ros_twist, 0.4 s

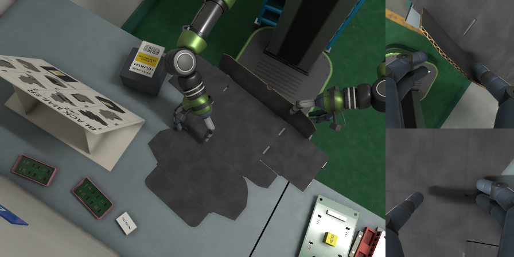R 681 -124 829, 39 14 -91, -3 -99 -16, 72, tips 0 -45 145, 12 44 147, -12 44 147. L 460 139 848, 19 -38 -91, 40 -81 42, 60, tips 0 39 145, 12 -38 147, -12 -38 147. Base. Camera 964 34 1812, -28 -16 -95, -52 85 1

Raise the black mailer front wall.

right_twist: {linear: {x: 0.003, y: 0.022, z: 0.039}, angular: {x: 0.01, y: 0.00, z: 0.10}}
right_gripper: {position: 0.071}
right_thumb: {thumb_x: 0.000, thumb_y: 0.000, thumb_z: 0.000}
right_index: {index_x: 0.000, index_y: 0.000, index_z: 0.000}
right_middle: {middle_x: 0.000, middle_y: 0.000, middle_z: 0.000}
left_twist: {linear: {x: -0.025, y: -0.006, z: -0.001}, angular: {x: 0.01, y: 0.01, z: 0.12}}
left_gripper: {position: 0.060}
left_thumb: {thumb_x: 0.000, thumb_y: 0.000, thumb_z: 0.000}
left_index: {index_x: 0.000, index_y: 0.000, index_z: 0.000}
left_middle: {middle_x: 0.000, middle_y: 0.000, middle_z: 0.000}
cmd_vel: {linear: {x: 0.000, y: 0.000}, angular: {z: 0.000}}
